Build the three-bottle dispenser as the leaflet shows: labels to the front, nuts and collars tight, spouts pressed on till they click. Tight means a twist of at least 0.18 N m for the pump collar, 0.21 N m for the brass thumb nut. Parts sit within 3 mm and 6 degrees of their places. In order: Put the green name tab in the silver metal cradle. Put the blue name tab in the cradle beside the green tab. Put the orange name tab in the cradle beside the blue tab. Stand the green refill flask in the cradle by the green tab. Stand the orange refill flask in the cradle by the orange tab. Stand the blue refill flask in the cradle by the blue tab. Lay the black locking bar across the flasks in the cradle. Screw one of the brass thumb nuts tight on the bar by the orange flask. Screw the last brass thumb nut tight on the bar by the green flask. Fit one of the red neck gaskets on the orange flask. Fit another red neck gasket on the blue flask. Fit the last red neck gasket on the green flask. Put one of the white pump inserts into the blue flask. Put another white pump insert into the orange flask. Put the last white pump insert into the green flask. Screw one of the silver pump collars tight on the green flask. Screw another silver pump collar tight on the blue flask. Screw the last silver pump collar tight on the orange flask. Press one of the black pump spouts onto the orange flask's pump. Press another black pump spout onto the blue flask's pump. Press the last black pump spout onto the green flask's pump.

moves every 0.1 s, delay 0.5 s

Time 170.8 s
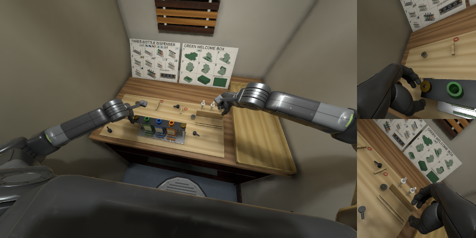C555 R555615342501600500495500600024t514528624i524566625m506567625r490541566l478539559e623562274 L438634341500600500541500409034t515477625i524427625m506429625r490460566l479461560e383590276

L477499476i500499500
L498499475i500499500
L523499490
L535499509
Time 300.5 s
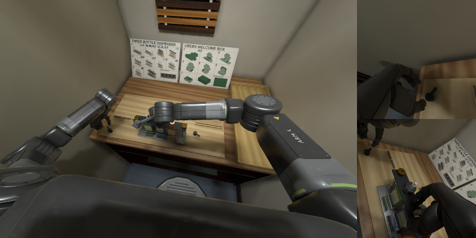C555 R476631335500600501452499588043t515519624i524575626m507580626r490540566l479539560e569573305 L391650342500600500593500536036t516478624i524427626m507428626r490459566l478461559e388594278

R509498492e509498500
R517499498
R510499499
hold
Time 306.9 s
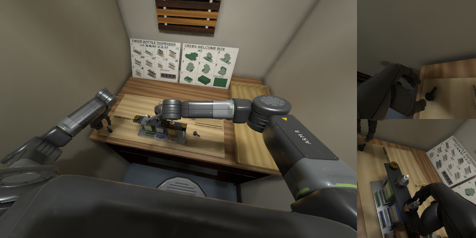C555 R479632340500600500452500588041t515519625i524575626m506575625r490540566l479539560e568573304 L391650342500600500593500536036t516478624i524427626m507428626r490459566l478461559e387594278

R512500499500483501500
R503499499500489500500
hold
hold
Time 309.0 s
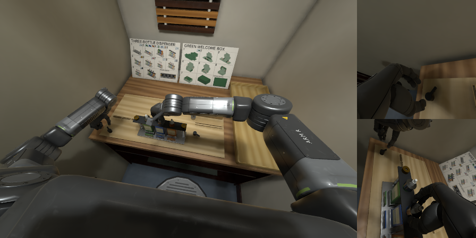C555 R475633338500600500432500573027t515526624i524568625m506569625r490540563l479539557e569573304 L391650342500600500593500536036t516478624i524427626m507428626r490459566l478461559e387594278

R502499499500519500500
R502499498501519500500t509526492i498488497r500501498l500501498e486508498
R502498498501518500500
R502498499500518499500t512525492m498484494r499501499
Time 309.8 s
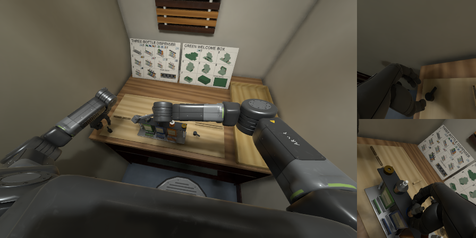C555 R475633338499600500475499597026t509527624i525566625m508570626r490541557l479540552e561578303 L391650341500600500593500536036t516478624i524427626m507428626r490459566l478461559e387594278

R502499499t515525492i496488496r499502499
hold
R501499499500500500500
Rt515525491
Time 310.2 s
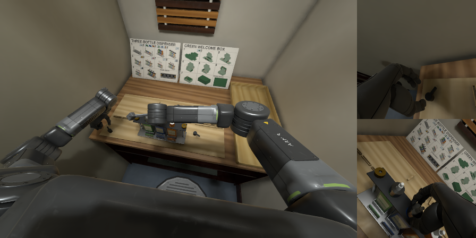C555 R475633338499600500490500599025t510527624i525566626m507570626r490542556l478541551e558579303 L391650341500600500593500536036t516478624i524427626m507428626r490459566l478461559e387594278

hold
hold
R501499499500500500500
hold
hold
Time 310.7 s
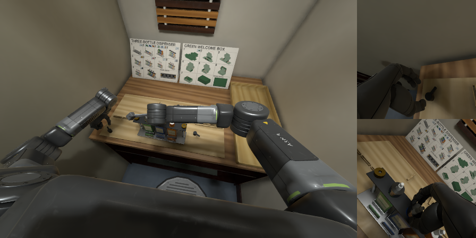C555 R475633338499600500489500599026t512527624i525566625m507570626r489543556l478542551e558579303 L391650341500600500593500536036t516478624i524427626m507428626r490459566l478461559e387594278

hold
R502498499500499500500t510518495i498491497m499488496
R503498499500496499500t503505499i499497499m500496499
R503498499500494499500t500499500i500501500m500501500
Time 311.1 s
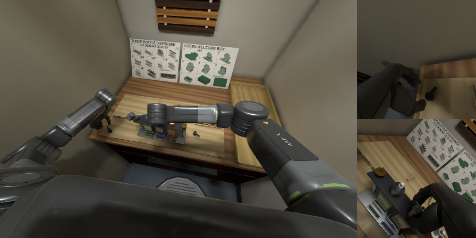C555 R475633338499600500488500599026t514527624i525566625m506570626r489543556l478542551e558579303 L391650342500600500593500536036t516478624i524427626m507428626r490459566l478461559e387594278

R502496499500494500500
R502489499500495500500m500501500
R502479499t500499500i499501500m500501500
R502465500t500495500i499505500m500505500r500499501l500500501
R506457502500499500500t500493500i499507500r500498504l500499504
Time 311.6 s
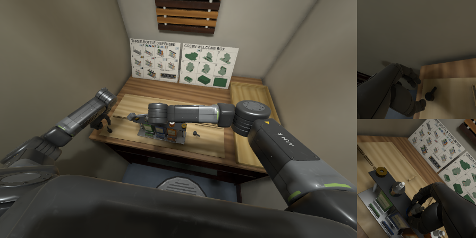C555 R475633338500600500483500599028t514526624i525567625m506570626r489543556l478542551e559578303 L391650342500600500593500536036t516478624i524427626m507428626r490459566l478461559e387594278

R517460509500497500500t501495500m500502500l500499503e517481504
R531471516500494500500r500499506l501498505
R541495522500492500500m500499499l500500503
R545516525500491500500r500500504l500500503
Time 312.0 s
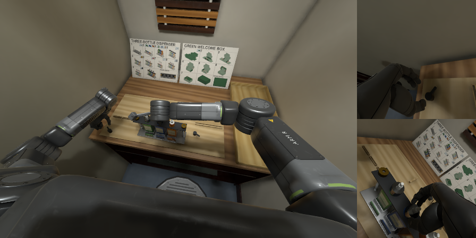C555 R475627338500600500478500598031t514524624i524569626m506572626r489543556l478542551e561574305 L391650342500600500593500536036t516478624i524427626m507428626r490459566l478461559e387594278

R545532524500491500500i500499500l501500502
R543538524500491501500r500500502l501500501
R542542523500492501500l501500501
R542543523500492500500l500499501
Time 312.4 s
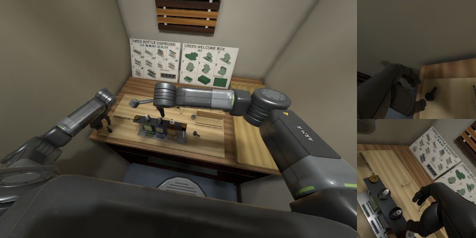C555 R484613343500600500472500596042t515519624i524575626m506575626r490541561l478540556e572567305 L391650342500600500593500536036t516478624i524427626m507428626r490459566l478461559e387594278

R541543522500492500500r500499501
R541542522501492500500
R538541520501493500500
R532536517501494501500
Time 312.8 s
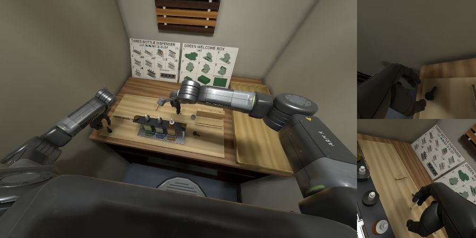C555 R501627353500600500460500592041t515519624i524575626m506575625r490541565l478540558e586573299 L391650342500600500593500536036t516478624i524427626m507428626r490459566l478461559e387594278

R524530512500495501500
R514520507
R506511502
hold
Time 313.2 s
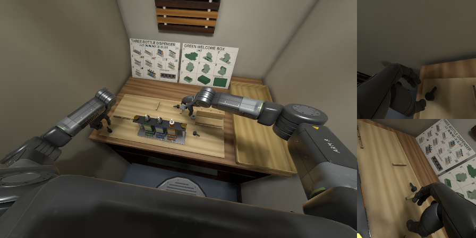C555 R518645363500600500450500587041t515519624i524574626m506575625r490540566l478539559e591577295 L391650341500600500593500536036t516478624i524427626m507428626r490459566l478461559e387594278

hold
R501505499501500499500
R501511500
R500515499
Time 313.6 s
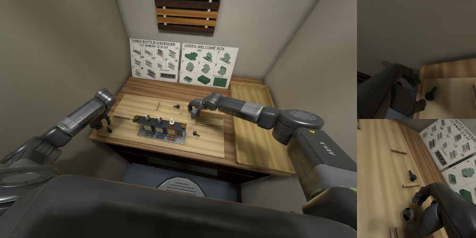C555 R526657368499600499445500584041t515519624i524574626m506575625r490540566l478539559e591581294 L390650341500600500593500536036t516478624i524427626m507428626r490459566l478461559e386594278

R500513499
R501511499
R501508499t500503500i500496499m500498500
R502508498t500505500i500494499m500496500
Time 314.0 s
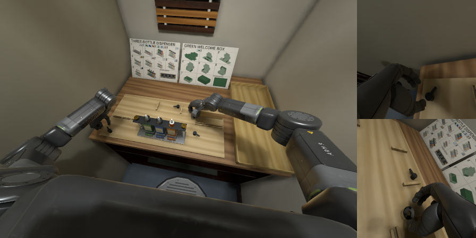C555 R527658368500600500445500584041t515519624i524574626m506575625r490540566l478539559e590582294 L391650341500600500593500536036t516478624i524427626m507428626r490459566l478461559e387594278

R502508497i500495500m500496500
R502508497t500504500i500496500m500496500
Rt500504500i500496500m500496500
Rt500504500i500495500m500496500
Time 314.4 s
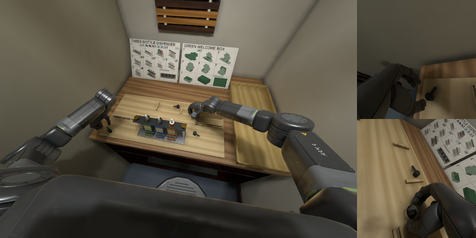C555 R526662369500600501445499583041t515519624i524574626m506575625r490540563l478539559e588584295 L391650342500600500593500536036t516478624i524427626m507428626r490459566l478461559e387594278

R502507497498500501500t500499500i500498500m500496500
Ri500501500m500496500
Rm500498500
Rt501508499i499497500l501500500
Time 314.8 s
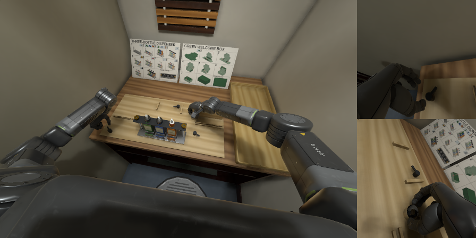C555 R526663369501600502445499583030t515524624i524568625m506570625r490540562l478539559e588584295 L391650342500600500593500536036t516478624i524427626m507428626r490459566l478461559e387594279

R503501496t501511498i499495499m500499499r500501501l501501498
R502491496t501509498r500501500
R499475494i500495499m500496499r500501498l501500497
R493456491500502501500t500503500m500497500l500500498
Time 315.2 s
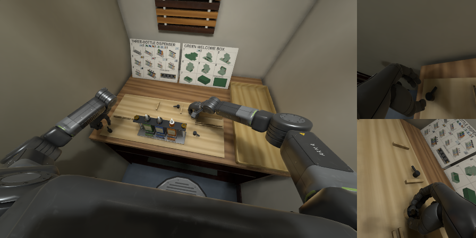C555 R526663369500600502445499583029t515523624i524567625m506566625r490540562l478539559e588584295 L391650342500600500593500536036t516478624i524427626m507428626r490459566l478461559e387594279

R486446485500504500500t500503500i500498500m500498500r500501498l500500498e515481500
R480446479499505500500t499496502i500501501m500500501r500499505l500500504
R485464483t499500502i500498501m500497501r500499505
Rt499501501i500497501m500496501
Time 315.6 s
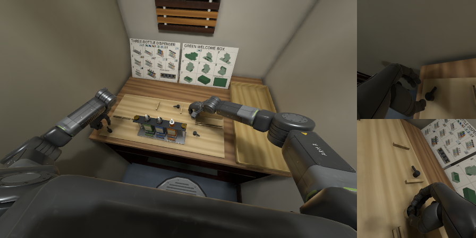C555 R526659367500600500445500583016t516532623i523562625m506564624r490541562l479540557e590582294 L391650341500600500593500536036t516478624i524427626m507428626r490459566l478461559e387594278

Rt500505500i500495500m500495500
R501499499500500500500t500506500i500494500m500494500
Rt500505500i500494500m500494500
Rt500501500i500497500m500500499
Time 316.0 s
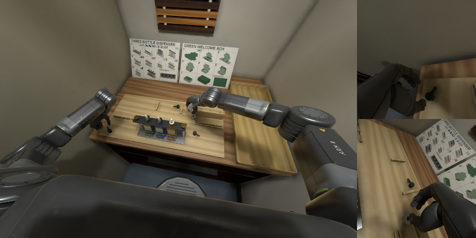C555 R519640361500600500449500586016t515531624i523561625m506562625r490540565l479539559e595575295 L390650342500600500593500536036t516478624i524427626m507428626r490459566l478461559e387594278

R502496500501500499500t500492500i500510500m500509500
R503492502502499498500t500486500i500516500m500515500
R507502505504498495500t500483500i500521500m500517500
R511521509505497491500i500512500
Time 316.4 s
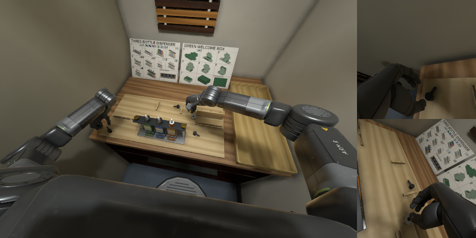C555 R519639361500600500450500586003t515537625i524555626m506555626r490540566l479539560e595574295 L391650341500600500593500536036t516478624i524427626m507428626r490459566l478461559e387594278

R512536511506497490500m500506500
R511539510507497490500i500501499
R508533507506498493500
R506525504503499495500
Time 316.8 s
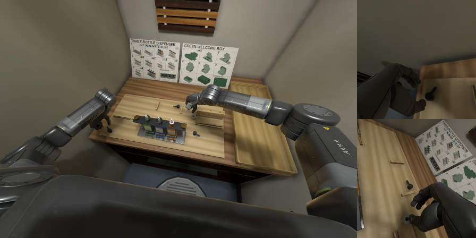C555 R521638362504600503449500586029t515525625i524569626m506569625r490540566l479539560e595573295 L391650342500600500593500536036t516478624i524427626m507428626r490459566l478461559e387594278

R503514501
R502505500501500499500
hold
hold
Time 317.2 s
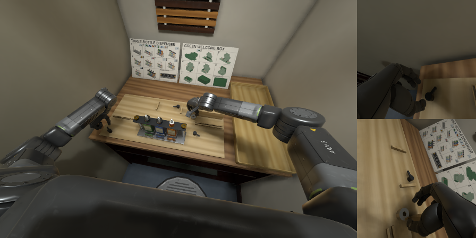C555 R525653367517598511445500584041t515519625i524574625m506575625r490540566l479539560e590580295 L391650341500600500593500536036t516478624i524427626m507428626r490459566l478461559e387594278

hold
R501505499
R501511499500500501500
R501514499
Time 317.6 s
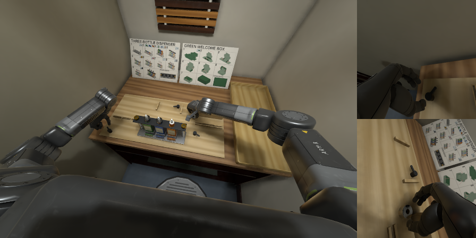C555 R526657368519597512445500583041t515519625i524575625m506575625r490540566l479539560e588581295 L391650341500600500593500536036t516478624i524427626m507428626r490459566l478461559e387594278

R500513499
R500510499
R501508499t500504500i500498500m500497500
R501504499t500506500i500496500m500495500
Rt500506500m500495500
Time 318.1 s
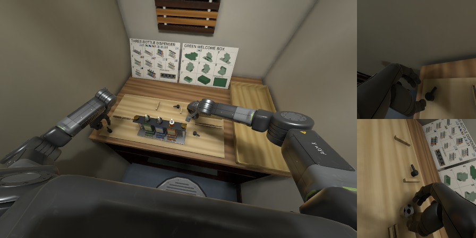C555 R526660368518598512445500584041t515519625i524575625m506575625r490540566l479539560e587583295 L391650341500600500593500536036t516478624i524427626m507428626r490459566l478461559e387594278

Rt500505500i500496500m500495500
R501499499t500502500i500496500m500495500
Rt500500499m500500499
Ri500496500m500501499
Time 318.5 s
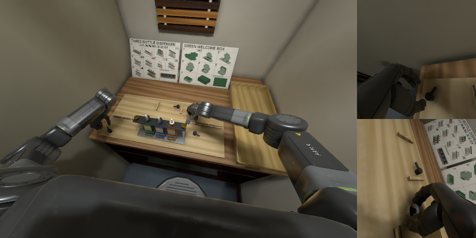C555 R526665368518598512445500584038t515521625i524574625m506573625r490540566l479539560e586585294 L391650341500600500593500536036t516478624i524427626m507428626r490459566l478461559e387594278

Rt500508499i500499500m500497499l500500499
Rt501513498i499498499m500493499r500500497l500500497
Rt501511498m500495499l501500497
R500494499t501511497i499496499m500494498r500500497
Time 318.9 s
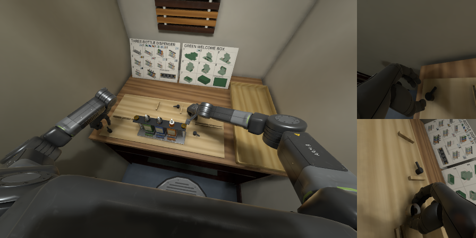C555 R526665368518598512445500583030t515523625i524569625m506569626r490540566l479539560e586586294 L391650341500600500593500536036t516478624i524427626m507428626r490459566l478461559e387594278

R498485497r500500497l501501498
R493473492500501500500t501510498l501500498
R485462484500504500500r500500497l500500498
R477454476500505500500t501511498r500500497l500500498
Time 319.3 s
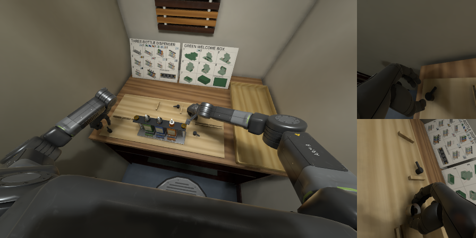C555 R526665368518598512445500584028t515525624i523569625m506569625r490540564l478540558e586586294 L391650342500600500593500536036t516478624i524427626m507428626r490459566l478461559e387594278

R471451471500506500500t500513497i500495499m500493498l500500498
R469450469500507500500t501514497i500494499m500492498r500501497l500501498
R467448467499508500500t501515497l500501498
R467449466499507499500l500501498e480486513
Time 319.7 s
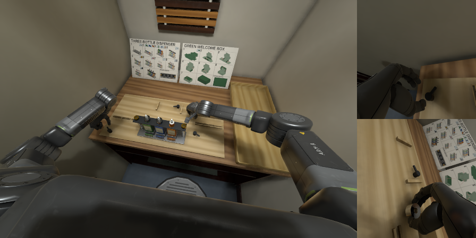C555 R523655365518598512447500585028t515525624i523569625m506569625r490540561l479540555e588582295 L391650341500600500593500536036t516478624i524427626m507428626r490459566l478461559e387594278

R467452467500507499500t501514496r500501499
R467457466500507500500m499491497l500501499
R467463467499508500500
R472478471499506499500r499501499
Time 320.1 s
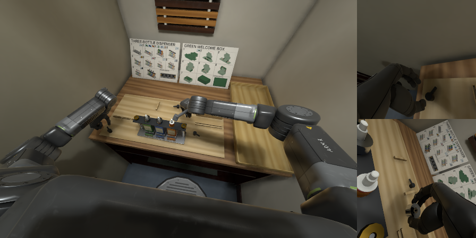C555 R510635353519598510455499589028t515526624i524568625m507569626r490541557l478541552e586576298 L391650342500600500593500536036t516478624i524427626m507428626r490459566l478461559e387594278

R483500481500504499500
R492510491
R498507496t500509498i499496499m500493498r500501500
hold
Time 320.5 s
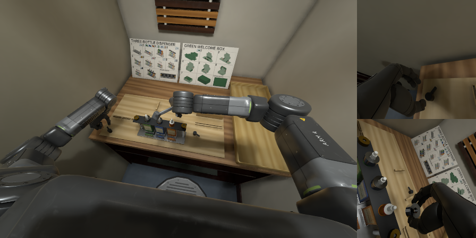C555 R497618339520598508465499594027t515526624i524569625m506569626r490542556l478542551e576570304 L391650342500600500593500536036t516478624i524427626m507428626r490459566l478461559e387594278

R501499499
Rm500494498
hold
R501500499501500502500
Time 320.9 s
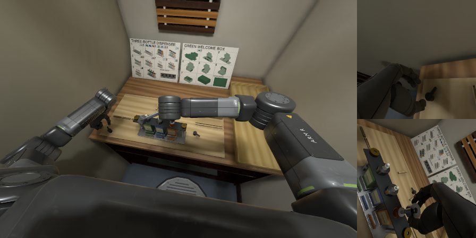C555 R492619334521597508468500595028t515526624i524569625m506569626r490543556l478542551e570571305 L391650342500600500593500536036t516478624i524427626m507428626r490459566l478461559e387594278

R501502499503500503500
R501504498
R501506498
R500509499
R500511499e498510497
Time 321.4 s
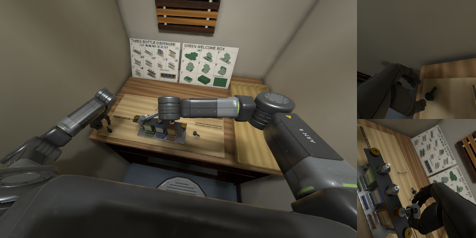C555 R492619335521598508468499595028t515525624i524568625m506568626r490543556l478542551e570571304 L391650342500600500593500536036t516478624i524427626m507428626r490459566l478461559e387594278

R501511499
R501508499
R501506499
R501503499
